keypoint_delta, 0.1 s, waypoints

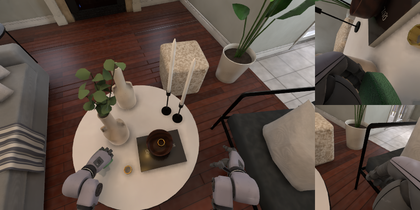R 300 703 124, -26 93 27, 75 1 66, 96, tips 15 -12 123, 26 105 124, 5 106 125, -16 106 122, -40 102 103. L -288 788 131, -32 88 34, -72 0 -70, 44, tips 15 -15 125, 23 -74 126, 5 -72 126, -13 -68 122, -32 -66 110. Base. Camera 877, 0 86 51, 100 0 0

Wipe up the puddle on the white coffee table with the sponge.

R499500501501500498501500499 L523566497511501508487501487t500492500i500503499m500503499r501502499l500500500 B499500500
